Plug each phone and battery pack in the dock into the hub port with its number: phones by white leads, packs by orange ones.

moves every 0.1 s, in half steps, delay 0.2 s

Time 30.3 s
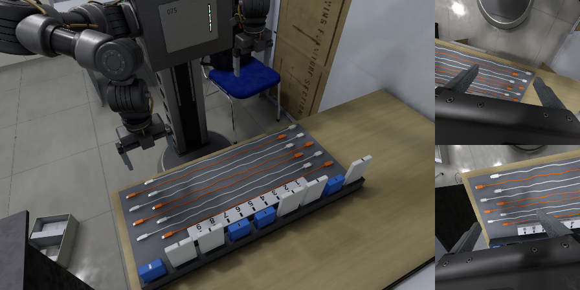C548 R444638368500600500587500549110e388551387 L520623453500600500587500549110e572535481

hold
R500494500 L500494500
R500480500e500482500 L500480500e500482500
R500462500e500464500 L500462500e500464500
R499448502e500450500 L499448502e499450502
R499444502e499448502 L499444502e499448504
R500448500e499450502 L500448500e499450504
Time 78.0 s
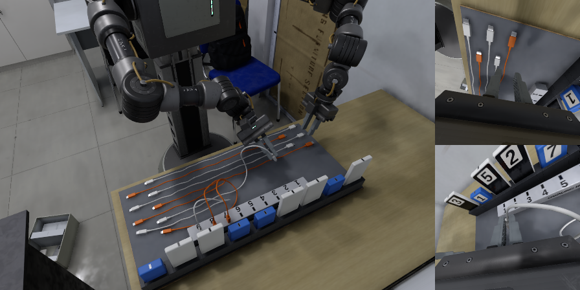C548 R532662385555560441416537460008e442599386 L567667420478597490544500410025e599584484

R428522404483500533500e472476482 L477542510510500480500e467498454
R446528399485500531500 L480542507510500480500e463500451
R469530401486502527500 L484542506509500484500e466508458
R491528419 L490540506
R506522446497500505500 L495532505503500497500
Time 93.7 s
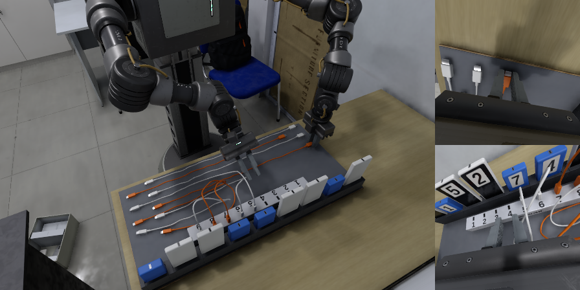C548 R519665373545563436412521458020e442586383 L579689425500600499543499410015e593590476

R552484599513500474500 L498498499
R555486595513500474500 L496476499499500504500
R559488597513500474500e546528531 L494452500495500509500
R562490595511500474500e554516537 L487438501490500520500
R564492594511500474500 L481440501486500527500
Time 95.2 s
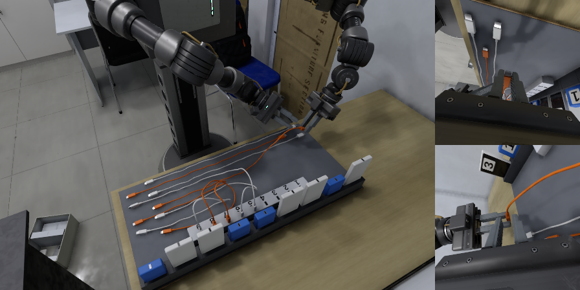C548 R558662425580537453448582475020e476588409 L567668424451584476543499410015e606589499

R518508488e496520501
R515508492501500498500e498514501
Re499508502
hold
hold
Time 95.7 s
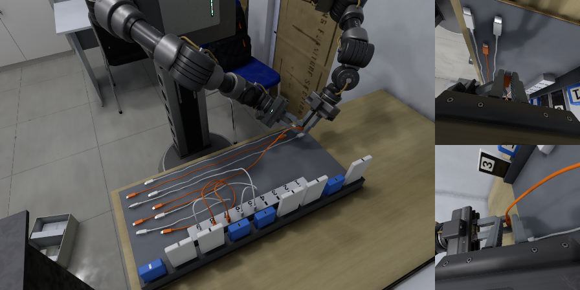C548 R563664422581537453448582475020e475592409 L566668424448582475543500410015e606590500

hold
hold
R500500500
hold
L497498503
L495498505
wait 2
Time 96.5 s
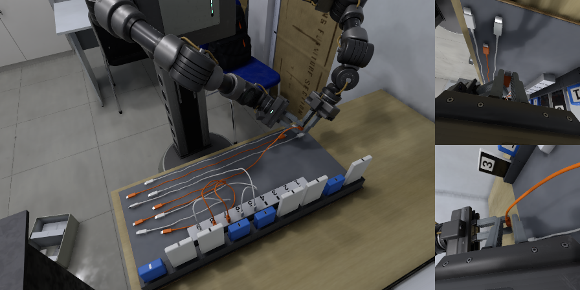C548 R563664422581537454449582475020e475592409 L565668424448582475543500410015e606590500

hold
R500500500500500500480
hold
hold
hold
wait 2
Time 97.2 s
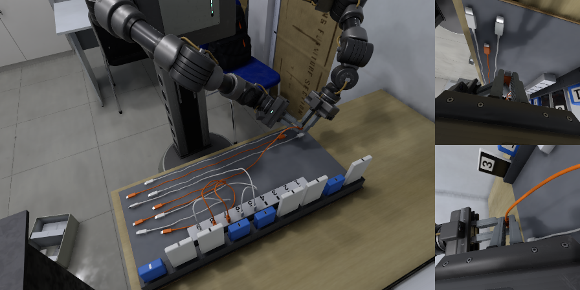C548 R563664422581537454448582475008e475592409 L565668425448582475543500410015e606590501

L500500500500500500510
hold
hold
hold
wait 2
L503492503
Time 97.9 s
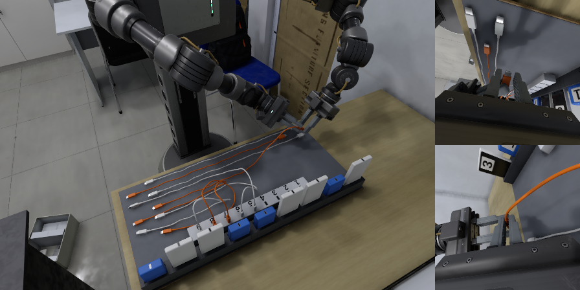C548 R563664422581537454449582475008e475592409 L565668425448582475543500410025e606590501

L514476508
R500498494497500505500 L522464512501500496500
R504494478492500514500e480516482 L522468512505500489500
R500488461490500522500e465520468 L515478512509500484500
R488488445488500530500 L511488511511500480500e499466487
R473486437485500531500 L511496513511500480500
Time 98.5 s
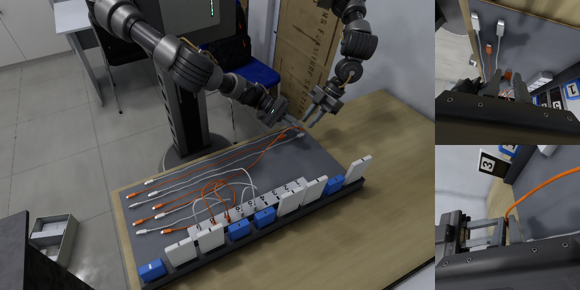C548 R563664421579539453445579473008e474593408 L569663427451584476543499410025e608586503

R459490435483500533500 L510504515510500480500
R448492430483500533500 L507512519510500480500
R441496428482500535500 L505518520510500480500
R433500424485500533500 L504522518511500480500
R430504421485500533500 L504526516511500480500
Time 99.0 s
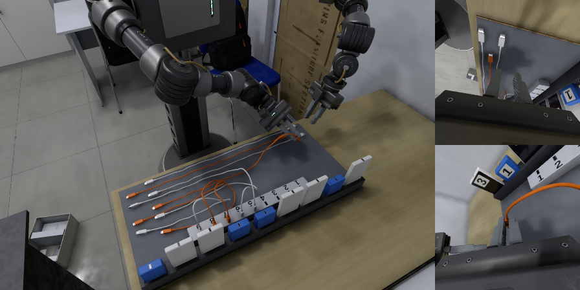C548 R556661406567552447427558465008e463595398 L572662430466592483543499410025e607580499

R430508419485500533500e469488475 L504530518510500478500
R435510418482502535500 L502534517510500478500
R444512417482502535500 L500538516510500480500
R450518414482500535500 L500542515511500480500
R462524411485500533500 L501544513511500480500
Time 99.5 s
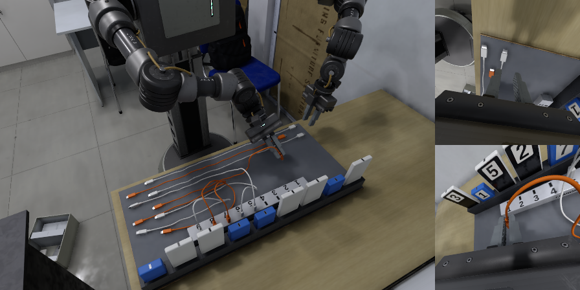C548 R539662386551562440414530459008e455594392 L572669434483598491543500410025e605581494

R478528411486500529500 L499544510510500480500
R495528418490500522500 L500542508507500483500
R507524434 L500538506
R512518456 L499528502
R508508479 L499514502
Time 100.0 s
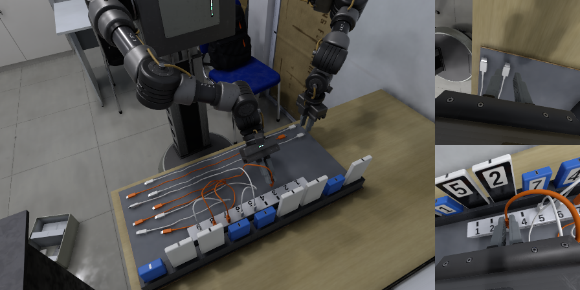C548 R531668365534565432410501457008e455591391 L573680437499600499543500410025e600585486

L500504500500500500500
hold
hold
R488502493 L500510500
R474506483 L500520500
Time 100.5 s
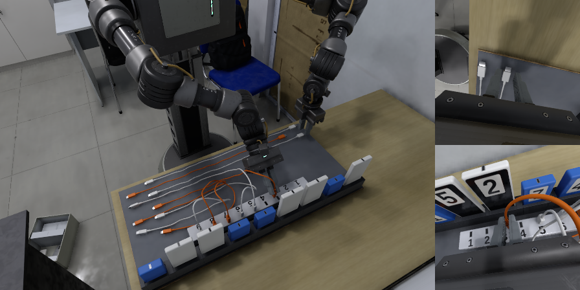C548 R532670359533565432410500457008e456591392 L573684438500600500543500410025e599588485

R470510480 L500524500
R476512483 L498522499
R487512494 L498514499
R494512498 L499510502500502500475
R500510500
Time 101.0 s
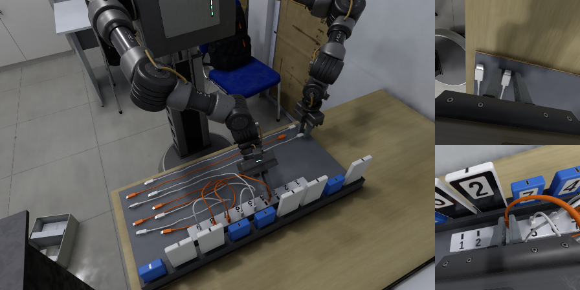C548 R528672356533565432410500457008e451591389 L573688437500600500543500410025e599590485

R500512500
R500516500
R499522502500500500500
R500528500
R501536498
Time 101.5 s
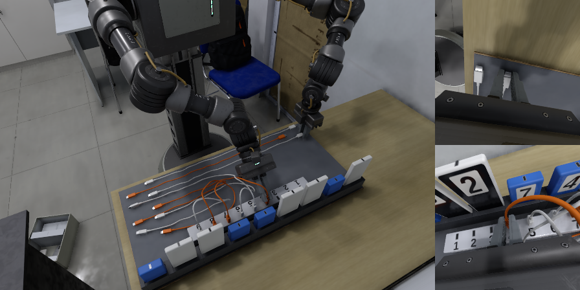C548 R527675355533565431410500457008e451593389 L573689438500600500543500409015e598591485

hold
R500528500
hold
hold
hold
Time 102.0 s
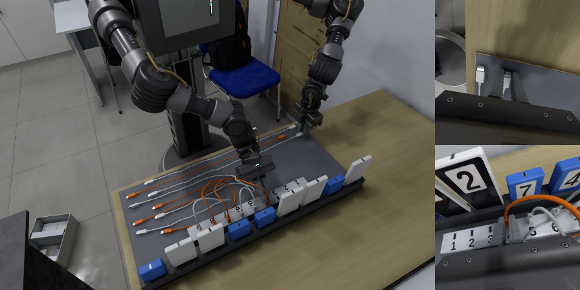C548 R527676356533563430410500457008e452595390 L572688438500600500543500410015e598591485

hold
L504504493
L506504491
hold
hold
hold
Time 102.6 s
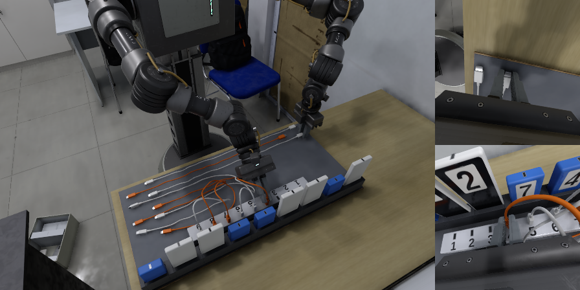C548 R527676356533563430410500457008e452595390 L573689438500600500543500410015e598591484

R500514500
R500504500505500503512e504490499
R499500502
hold
hold
R499496502
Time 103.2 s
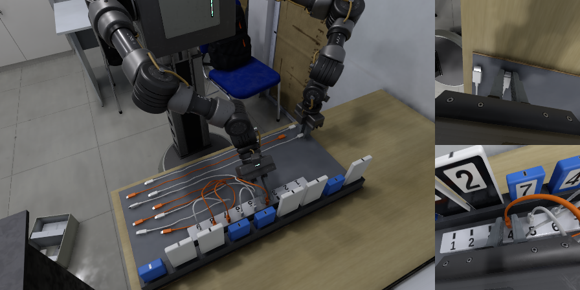C548 R527677356532565431410500457020e452594390 L573689437500600500543500410015e598591484

R491484516
R485470533501500498500
R485458556506502491500
R489456572514504485500
R501458589522506479500
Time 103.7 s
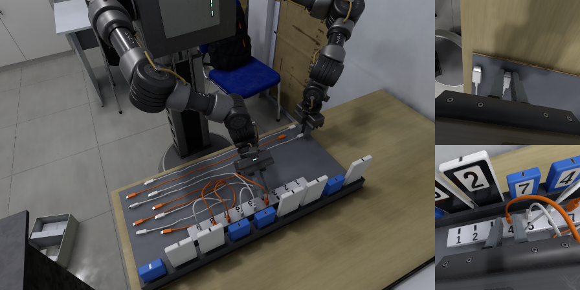C548 R525673360533565432410501457020e451592389 L573689437500600500543500410015e598591484

R511462598525506476500
R522468605525506476500
R527472609525506478500e524516519
R531478610524506480500
R533480608522506479500
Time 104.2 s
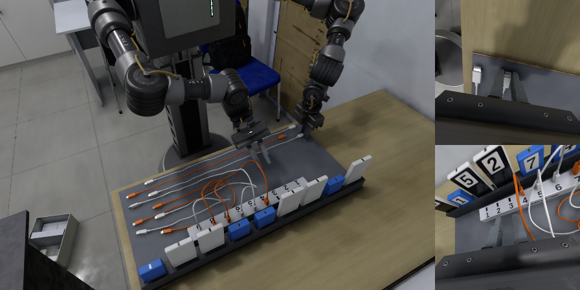C548 R527663383543570443410525464020e447594387 L573689437500600500543500410015e598591484

R538484607522506479500e553496533
R540486606522506479500e561480537 L500496500
R542488606522506479500e558490540 L496476501501498504500
R544492607525506478500 L494452500501498511500
R545494601525506476500 L489444501503496519500
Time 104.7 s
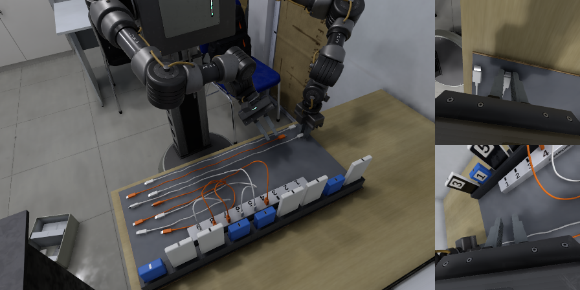C548 R536658409553571454416547475020e459594395 L573688437500600500543500410015e598591484

R547500595528506474500 L485446500502494530500e519468524
R547506581528508474500 L481454503503494534500e517476523
R542512561527508476500 L479458501503494536500e514488524
R535516538525506478500 L475464502502494538500
R524516517520504478500 L473470501502494538500
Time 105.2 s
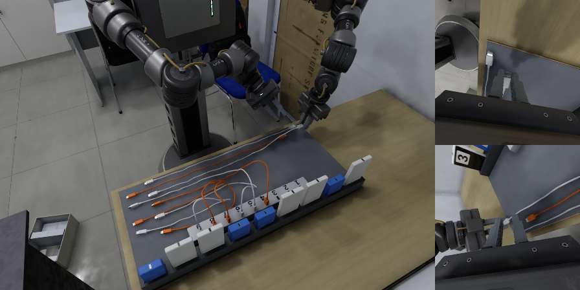C548 R548658432565567465427568493020e466601403 L570676438479598502545511411015e602585489

R512510503512502487500 L473476501503494536500
R504504499 L473480499503494536500
R501500498 L475484500503494536500
L476488498503494534500
R503504497 L480492497503496528500
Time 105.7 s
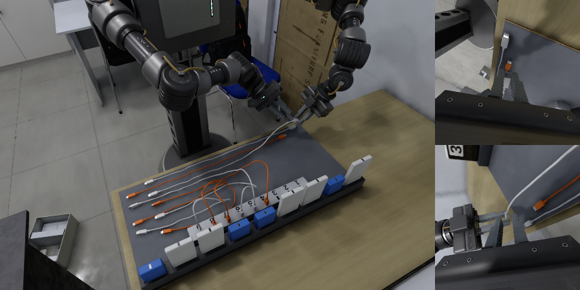C548 R553661436572563471435576503020e464603402 L563669438450587502543527414015e604586493

R508508494 L483496495501498519500
R514514493 L490498497501498511500
R518516494
R518516494
R514510493
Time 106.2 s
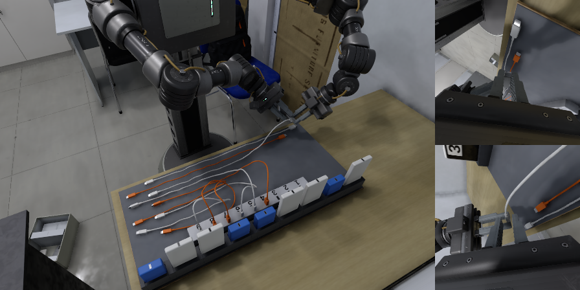C548 R555663435572563471435576503020e465602402 L560668437435576502540537416015e603590493

R507506496
hold
hold
hold
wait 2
L497498503
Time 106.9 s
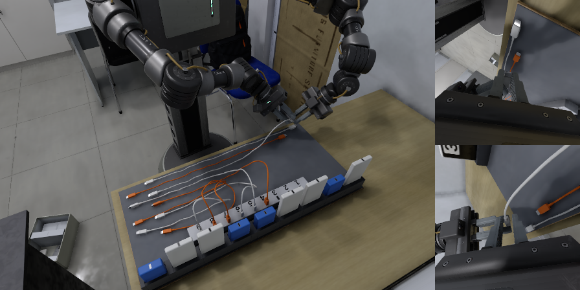C548 R557665434572563471435576503020e466602403 L560668437435576502540537416015e603590493

L495498505
hold
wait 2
R500500500500500500480
L500500500
hold
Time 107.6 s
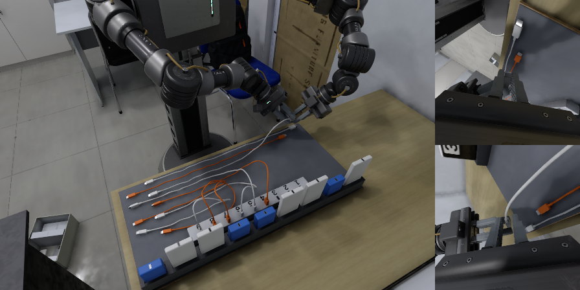C548 R557665434572563471435576503020e466602403 L559668438435576502540537416015e604590494

hold
L500500500500500500510
hold
hold
hold
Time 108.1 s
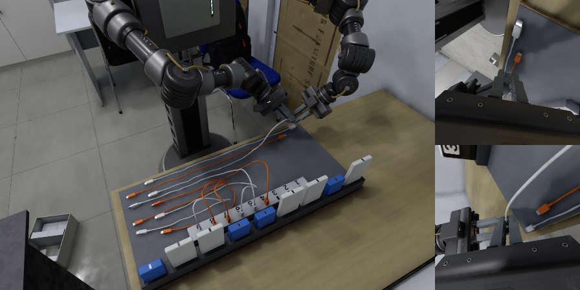C548 R557665434572563471435576503008e466602403 L559668438435576502540537416015e604590494

L502496501
L515482500
R502498494498500501500 L527468499501500498500
R510494472492498508500 L529468501499502489500
R515490444483496516500e515468500 L522478504499504481500
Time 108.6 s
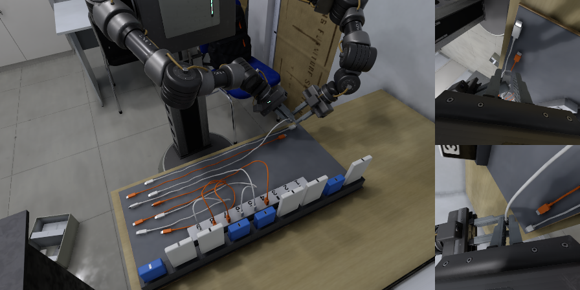C548 R557665434572563471435576503008e466602403 L561666438435576502540537416025e604589494

R512488425477494523500 L514488508498504475500
R502486416472494526500 L514494510498504475500
R488488412472492526500 L511502513497504474500
R477492415472492526500 L508508517497506474500
R465496414472494528500 L506514518498506475500
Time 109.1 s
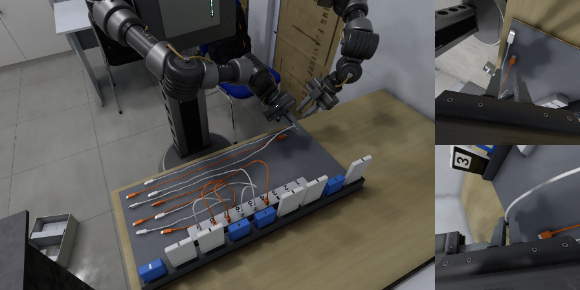C548 R559663418563568463424563488008e469595403 L566662439449586503544528415025e606583496

R459498414470494527500 L503518519498504475500
R456502418472494528500e497468489 L503524521498504475500
R455504420472494528500 L503530521498504475500
R455508422472494528500 L501532521498504475500
R457514420470492527500 L499536520498504475500
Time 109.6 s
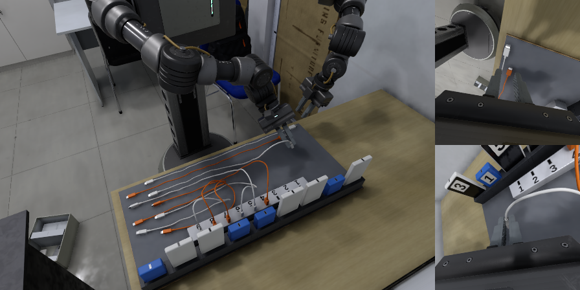C548 R550662397549571450413539471008e468587400 L567666444469595502545516412025e606581497

R464518418472492526500 L497538518497504474500
R473520416472494526500 L498540516497504474500e491512481
R486524413475494524500 L496540514498504475500
R497528417478494521500 L499542512498504477500
R508526430487496511500e502530509 L499542510500502485500
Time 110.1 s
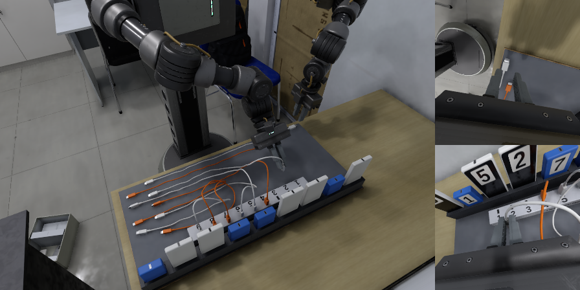C548 R541666377536567436409510459008e467584399 L567675448491600500544505410025e605584495

R513522445 L500536506
R510512472498500499500 L499520502501500498500
hold
R501500502500500500500
hold
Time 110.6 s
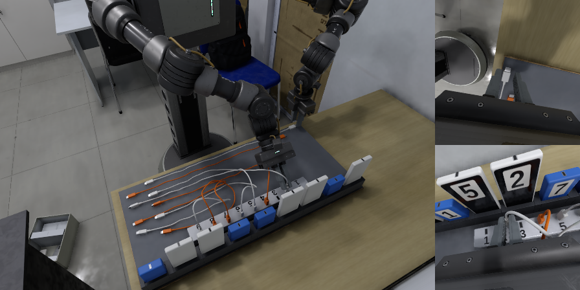C548 R543671364533564431410500457008e468589401 L567683450500600500543500410025e603589491

L500500500
R491502495 L500506500
R476504487 L500518500
R470508482 L498524501
R472512482 L498524499500502500500
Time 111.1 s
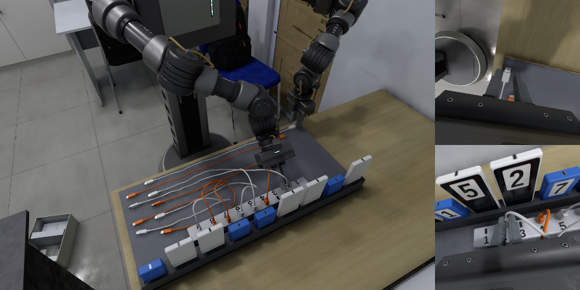C548 R542671363533564431410500457008e468589401 L567684450500600500543500410025e603589491

R482514489 L498518499
R493512496 L500512500500500500475
R500510500
R500510500
R500512500
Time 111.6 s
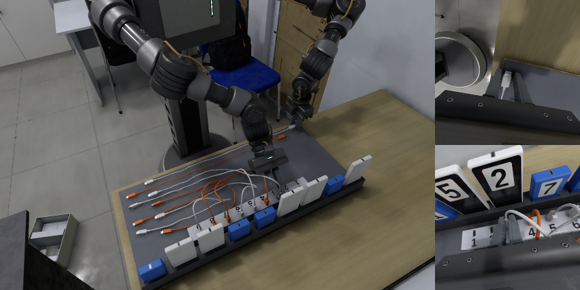C548 R537674360533564431410500457008e464589397 L567689450500600500543500410022e602592491

R499520502
R500526500
R500534500
R501532498
hold
